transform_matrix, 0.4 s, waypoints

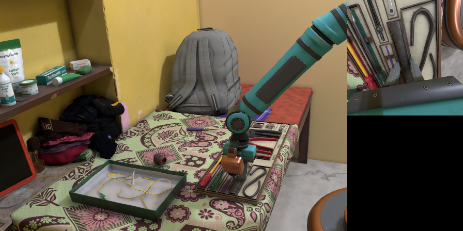R 495 -231 31, 0 0 -100, -78 63 0, 29. Base. Camera 931 830 725, -18 -91 -36, -97 23 -8
matrix: -0.631 -0.776 -0.004 0.495 -0.776 0.631 -0.002 -0.231 0.004 0.001 -1.000 0.031; gripper: 0.029
base: 0.000 0.000 0.000

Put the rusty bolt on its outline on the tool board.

matrix: -0.600 -0.800 -0.001 0.508 -0.800 0.600 -0.010 -0.242 0.009 -0.005 -1.000 0.082
